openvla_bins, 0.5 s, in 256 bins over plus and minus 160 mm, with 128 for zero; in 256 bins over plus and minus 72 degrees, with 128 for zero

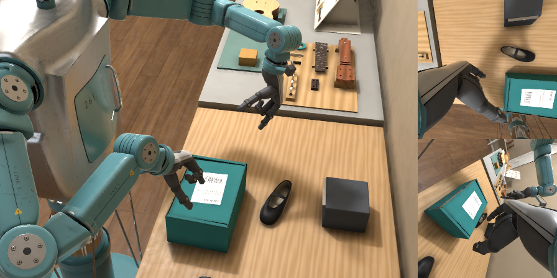R -33 118 1166, 44 79 43, 31 -59 75, 45, tips 15 7 124, 15 89 125, 6 44 74. L 116 -58 1376, -68 72 9, -52 -39 -76, 71, tips 15 12 123, 15 -105 124, 7 -43 74. Base. Camera 1801, 0 -78 -62

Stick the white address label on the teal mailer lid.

139 113 171 128 129 129 59 129 134 128 128 120 128 128 128 128 128 128 128 128 128 128 190 128 128 128 128 128 128 128 128 128 128 128 128
